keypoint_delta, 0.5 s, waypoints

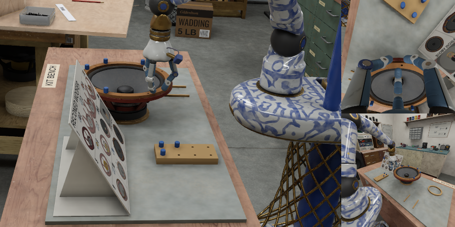R 2 624 1486, 0 100 0, -99 0 -15, 29, tips 0 -22 147, 20 11 147, -19 11 147. Base. Camera 796, 3 43 90, 100 -7 0

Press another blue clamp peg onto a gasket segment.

R521553394t500500500i500500500m500500499 B500500500
